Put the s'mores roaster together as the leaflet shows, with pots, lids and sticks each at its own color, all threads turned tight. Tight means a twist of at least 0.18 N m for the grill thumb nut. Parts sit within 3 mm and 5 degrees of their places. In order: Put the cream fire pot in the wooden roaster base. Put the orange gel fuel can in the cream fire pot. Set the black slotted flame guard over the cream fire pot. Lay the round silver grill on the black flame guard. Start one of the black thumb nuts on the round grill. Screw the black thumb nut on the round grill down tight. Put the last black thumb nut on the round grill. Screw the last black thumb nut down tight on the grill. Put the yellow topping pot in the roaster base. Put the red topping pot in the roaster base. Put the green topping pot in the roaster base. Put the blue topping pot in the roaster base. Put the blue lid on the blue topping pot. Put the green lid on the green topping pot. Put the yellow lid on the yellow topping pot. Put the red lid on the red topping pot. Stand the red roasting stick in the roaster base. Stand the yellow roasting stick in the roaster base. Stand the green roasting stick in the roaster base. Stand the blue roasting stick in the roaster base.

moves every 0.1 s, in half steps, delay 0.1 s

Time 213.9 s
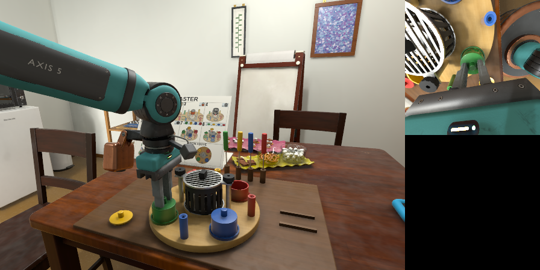C515 R481571367500600500461500408023

R496460500
R478452502
R453458506500500500504
R417478512
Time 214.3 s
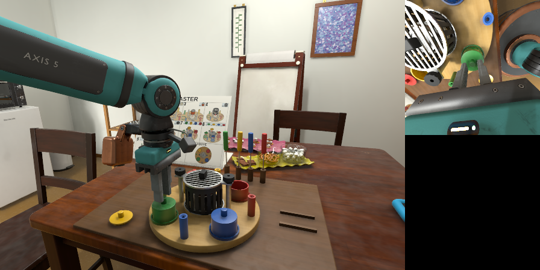C515 R479566367500600500461500408025

R390502516
R376528519
R380546519
R406554513
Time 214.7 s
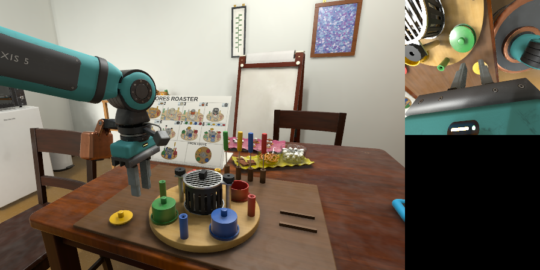C515 R463567370500600500460500408027

R439552508
R468536503
R486520501
hold
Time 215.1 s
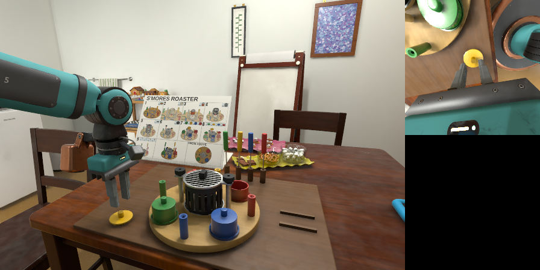C515 R453574372500600500461500408027

hold
hold
hold
R500512498
R500528498
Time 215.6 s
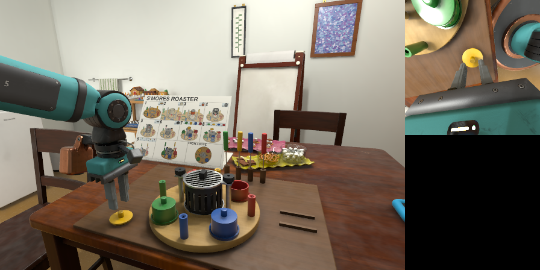C515 R453575372500600500461500408027

R500542498
R500544498
R500532500
R498518500
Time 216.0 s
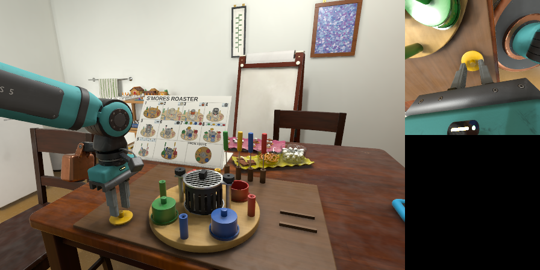C515 R453581372500600500461500408027

R498508498
R498502498
hold
R500498500500500500482
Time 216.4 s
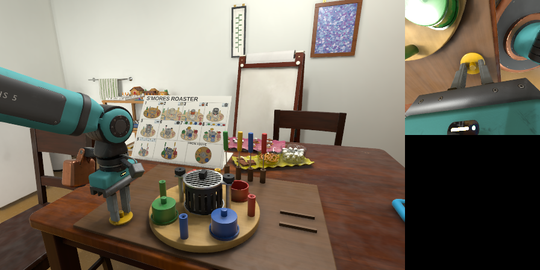C515 R453583372500600500461500408027

hold
hold
R500498498500500500495
hold
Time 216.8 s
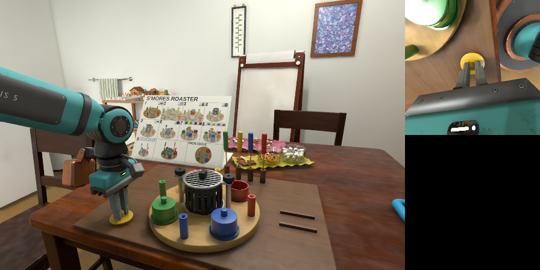C515 R453583372500600500461500408012

hold
R498494498
R500478500
R504454502
R517422512
R534398523500502500500
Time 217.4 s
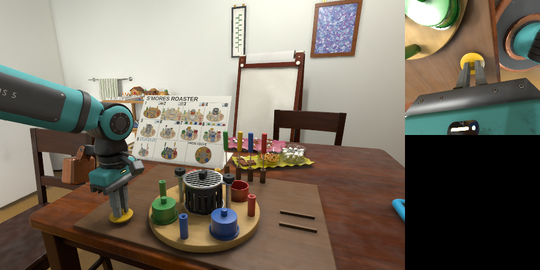C515 R453580372500600500461500408012

R557392539500504500500
R575398553500506500500
R592414565
R602428572500506498500
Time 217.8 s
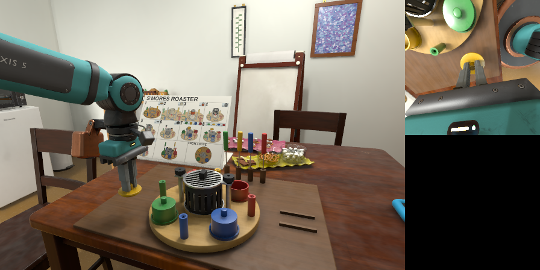C515 R460565377499600500459500409012

R607442576
R611456579500506498500
R611480577
R606508572500504500500
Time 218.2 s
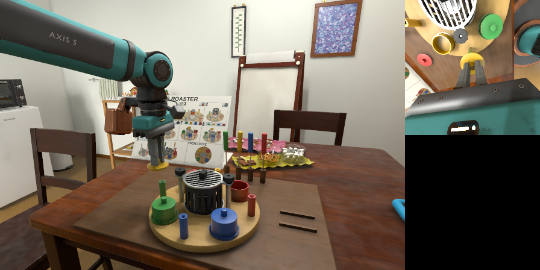C515 R477554389500600500457500410012

R585548558
R560576542500502498500
R534584523
R513574509502502498500
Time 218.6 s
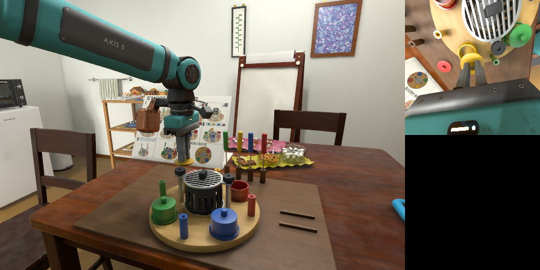C515 R493561400500600499455499411012

R504552502502502498504
R498536500
R498520500500500500500
hold
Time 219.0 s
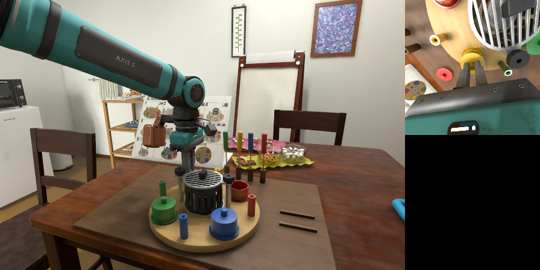C515 R494570401500600500454500411013

hold
hold
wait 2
R498500500500500500511
hold
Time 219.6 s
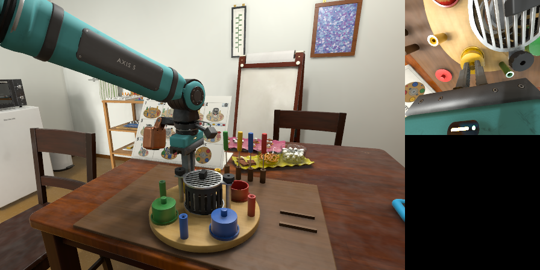C515 R494571401500600500454500411013

hold
R498498498
R498486498
R498468498
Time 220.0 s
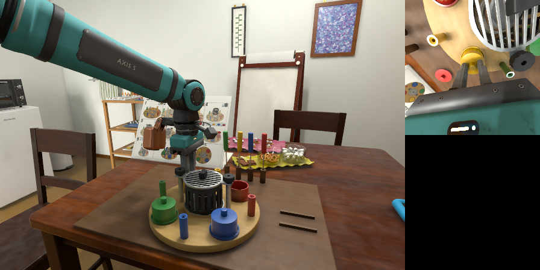C515 R494571401500600500454500411024

R501454512
R503452536
R505468571500500500504
R508490605
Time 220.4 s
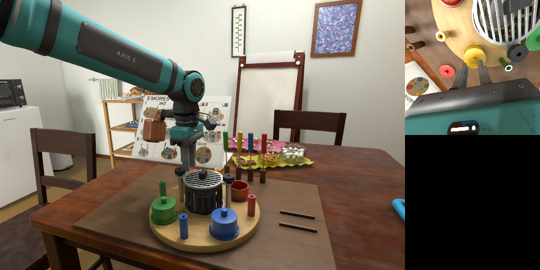C515 R494565404500600500454500411026

R508516625
R510538631
R508550613
R505554581
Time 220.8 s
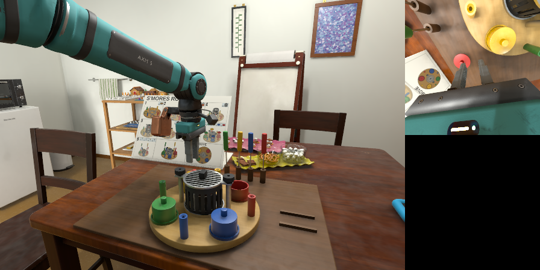C515 R496569426500600499454499411028

R502544544
R500526520
hold
R498500502
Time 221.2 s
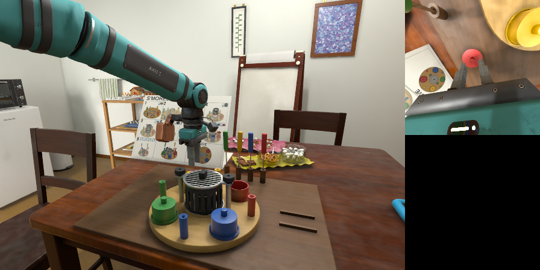C515 R497575432500600500454500411028

hold
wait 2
R498512498
R498528498
R498542498
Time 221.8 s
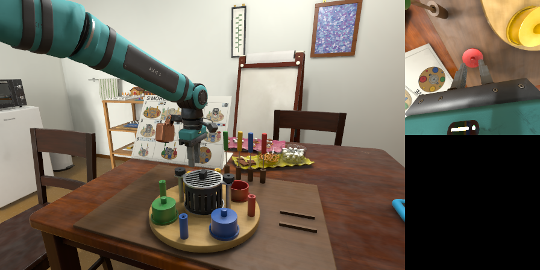C515 R497576432500600500454500411028

R500544498
R500532498
R500518500
R498506500
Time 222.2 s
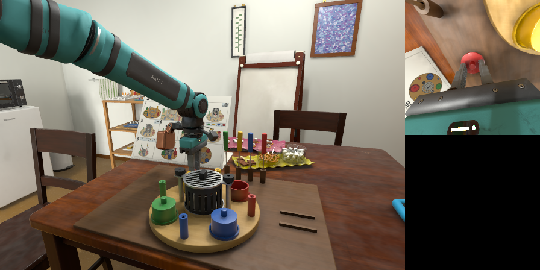C515 R497582432500600500454500411028

hold
hold
R498498498500500500481
hold
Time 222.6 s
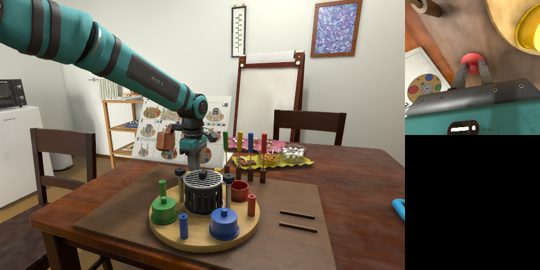C515 R497583432500600500454500411026

hold
hold
R498488498
R500468498500500500496
R507442487
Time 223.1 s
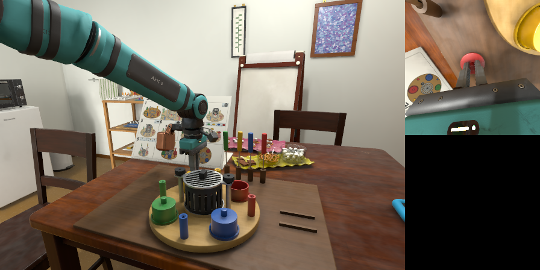C515 R497582432500600500454500411012

R521418470
R537408445
R553414425
R565426410
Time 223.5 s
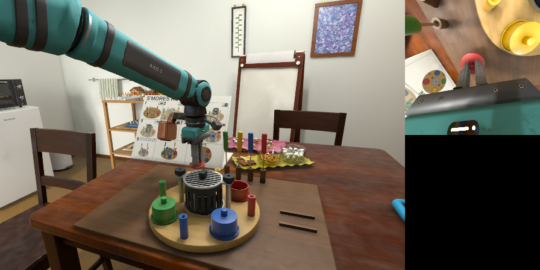C515 R502569425500600500454500411012

R572442398
R576454393
R579464389
R579476389
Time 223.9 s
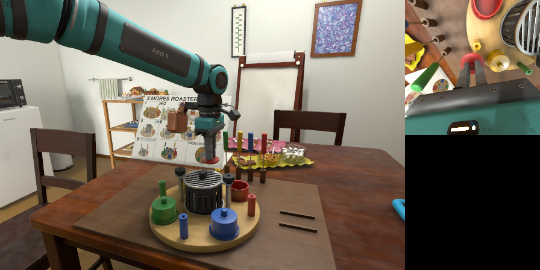C515 R514561409499600501454500411012

R579488389
R572508398
R558532417
R539550443
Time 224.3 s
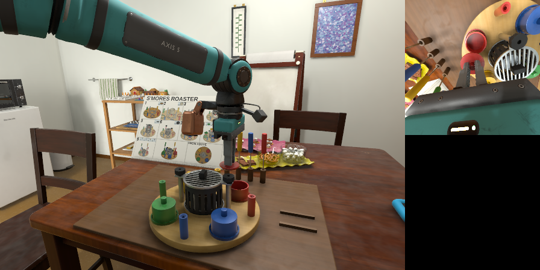C515 R524560394499600501454500411012

R519554468
R507548487
R500536496
R498524498
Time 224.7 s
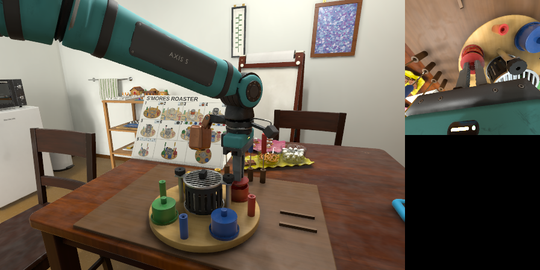C515 R528569388500600500454500411012

R498512500
hold
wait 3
R498500500500500500511
hold
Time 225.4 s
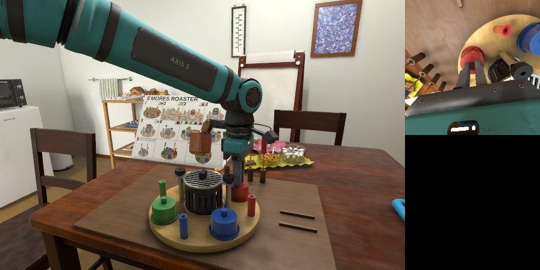C515 R528571388500600500454500411012

hold
hold
R498486498
R498470498
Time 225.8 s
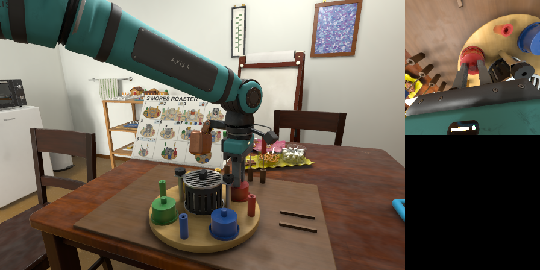C515 R528571388500600500454500411023

R504446504500498500500
R512420517500496500500
R527404535500494500506
R539400552500492500500
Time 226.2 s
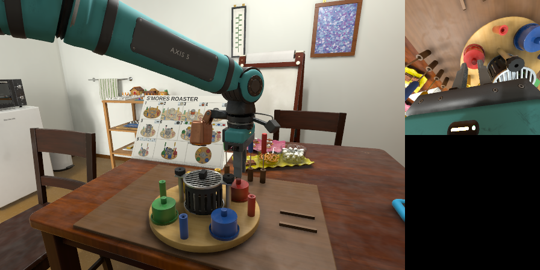C515 R530561391500600500456500410027

R552406565500490500500
R559414574500488500500
R565420578500488498500
R567426583500488498500
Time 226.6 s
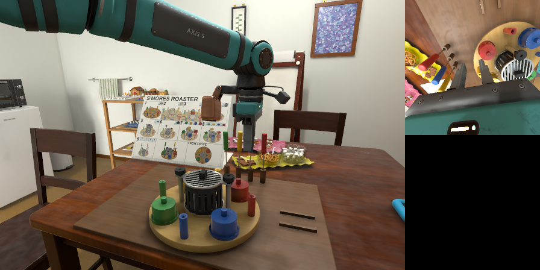C515 R539547402500600500461500408029

R567436583500488498500
R563450578500490500500
R554472565
R538494546502496500500
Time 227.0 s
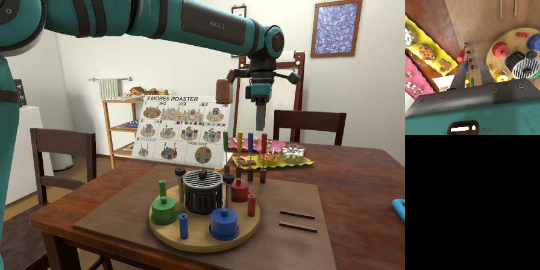C515 R549539413500600500466499406029

R520508526
hold
hold
hold
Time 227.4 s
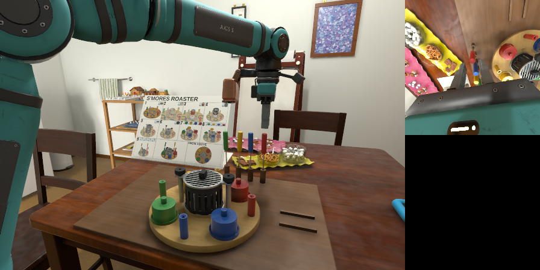C515 R553539418500600500467500406029

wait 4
R496496500
hold
hold
R496510500
R498526498
R498550498
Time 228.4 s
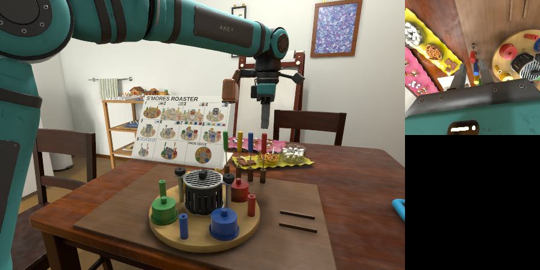C515 R553540418500600500467500406029

R498564500
R498566500
R498554500
R496534498
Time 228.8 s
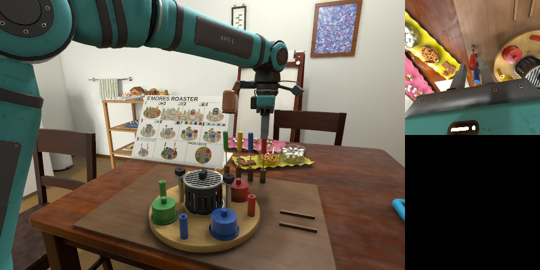C515 R553550418500600500467500406029

R496518498
hold
R498500500
hold
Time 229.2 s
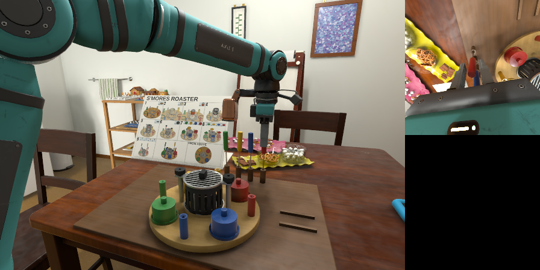C515 R553554418500600500467500406029

R498496500500500500481
hold
hold
hold
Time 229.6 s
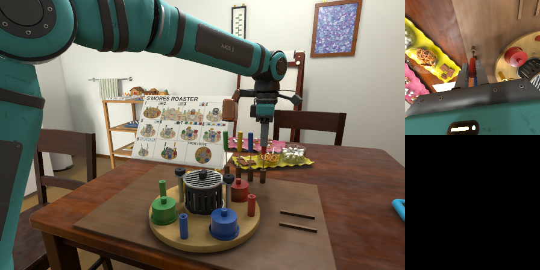C515 R553554417499600500467500406015

R498488500500500498500
R498470500500500498494
R498444500
R498416500
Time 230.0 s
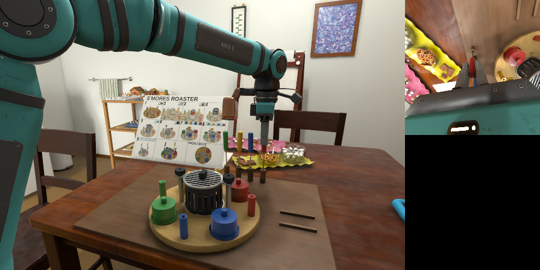C515 R553551418499600499467499406015

R498402498
R497398494
R488408475
R475420445
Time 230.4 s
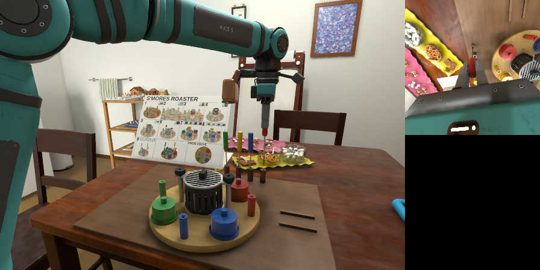C515 R552536417500600500467500406015

R464438416
R456454393
R451466383
R447474377
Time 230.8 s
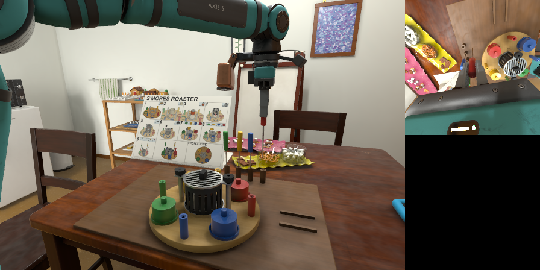C515 R547528404500600500467500406015

R447478375
R445480374
R447486377
R449496381
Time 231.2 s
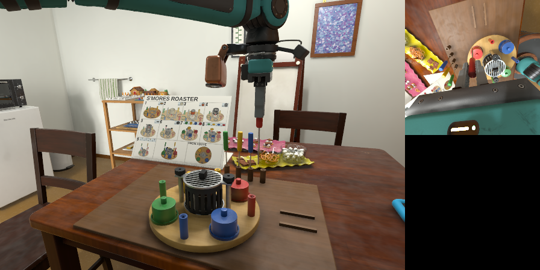C515 R538525382500600500467501406015

R457510400
R468522429
R482524458
R490516481
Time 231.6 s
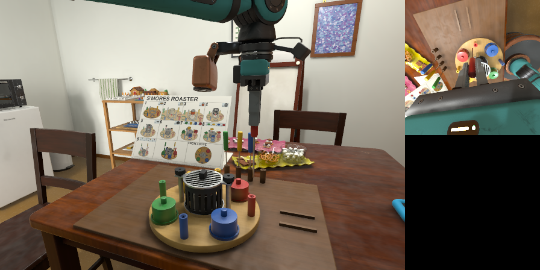C515 R533527369500600500467500406015

hold
R496500498
hold
hold
R498512496
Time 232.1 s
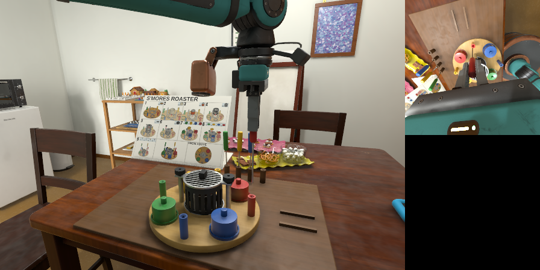C515 R532529368500600500467500406015

R499526494502500502500
R499538494
R499542494
R498538496
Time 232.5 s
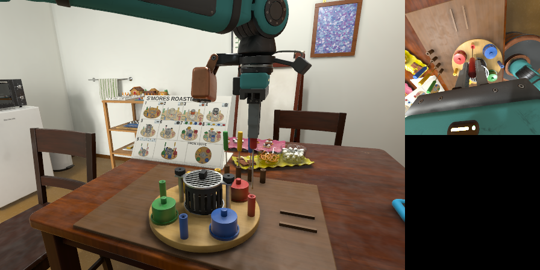C515 R532533367499600501467500406015

R496534496
R496538498
R496546500
R498554500
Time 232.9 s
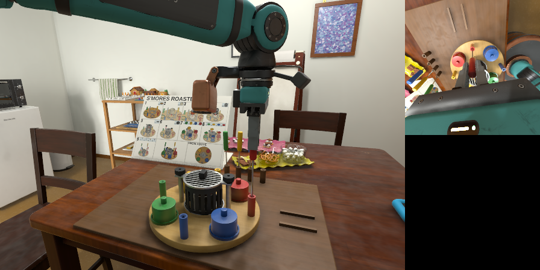C515 R532539367499600501467500406015

R498552500
R498540498
R498528498
hold
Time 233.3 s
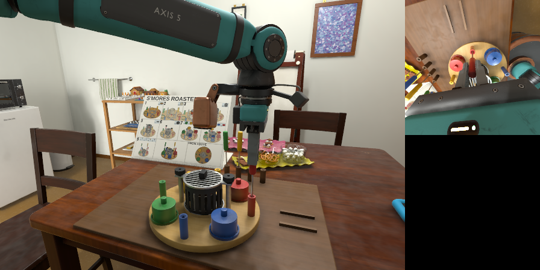C515 R533548367499600501467500406015

R496506500
hold
hold
R498500500500500500511
